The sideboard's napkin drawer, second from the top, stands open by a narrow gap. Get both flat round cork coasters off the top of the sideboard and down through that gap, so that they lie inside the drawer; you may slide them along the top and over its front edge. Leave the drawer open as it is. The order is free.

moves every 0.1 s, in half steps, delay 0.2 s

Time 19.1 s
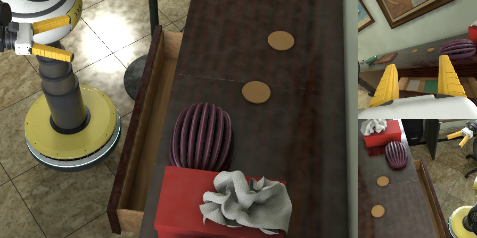C554 R415796533596519520517516403111e360702572

hold
R514500499500502502500
R536498498498502504500
R566494499499504506500
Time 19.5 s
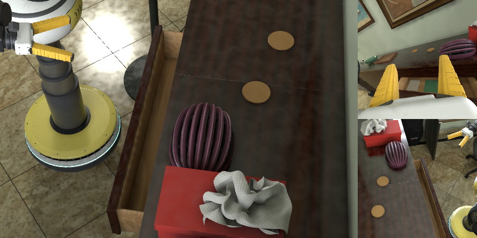C554 R416796533596519520517516403111e360702572

R594492497497508510500
R608492497497510512500
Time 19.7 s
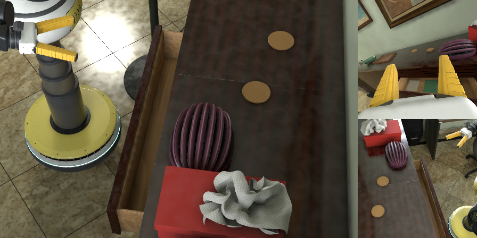C554 R418796533596520519516516403111e362701573

R610492497497512512500
R610492497497512510500
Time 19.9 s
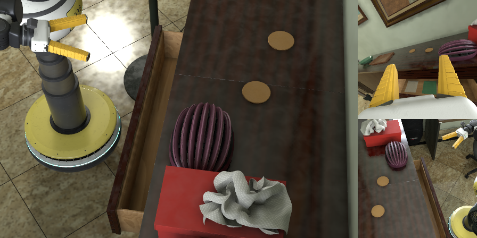C554 R428795532596523517514516402111e367699576

R612490495497512510500
R612492497497512512500
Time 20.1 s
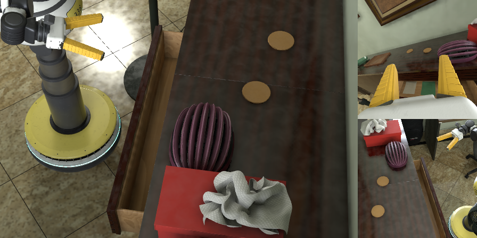C554 R442794532595529513509516402111e372696580

R612490497495512513500
R612490497495512511500
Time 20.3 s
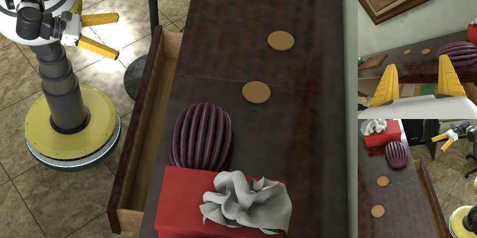C554 R454793531594533510505515401111e377695584

R614490495497512510500
R614490495497512510500
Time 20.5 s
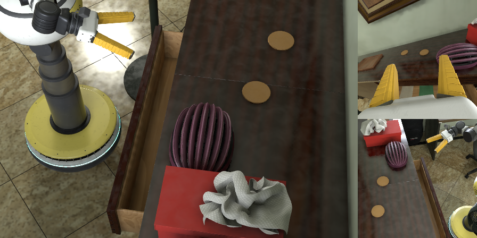C554 R465792531593537506501514401111e381693589

R614490495497512510500
R610490497495512511500
